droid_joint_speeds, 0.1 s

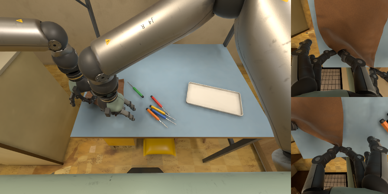R joints 116 -10 -112 105 -58 11 -62, 395 128 79, 11 6 -99, -4 -100 -6, 0, tips 0 -9 146, 23 78 145, 0 5 146, -23 78 145. L joints 117 45 -127 114 -67 15 -118, 467 251 64, -8 -4 -100, -4 -100 4, 0, tips 0 3 144, 23 -77 145, 0 -13 145, -23 -77 145. Torso joints 681. Base. Camera 127 2 577, 57 -1 -82, -1 -100 0

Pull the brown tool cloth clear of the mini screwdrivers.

[-0.06, -0.04, 0.01, 0.10, 0.00, -0.08, 0.12, 1.00, 0.000, 0.000, 0.000, 0.000, 0.000, 0.000, 0.000, 0.000, 0.000, 0.000, 0.000, 0.000, -0.02, 0.04, -0.01, 0.06, -0.03, 0.04, 0.02, 1.00, 0.000, 0.000, 0.000, 0.000, 0.000, 0.000, 0.000, 0.000, 0.000, 0.000, 0.000, 0.000, 0.000, 0.000, 0.000, 0.00]
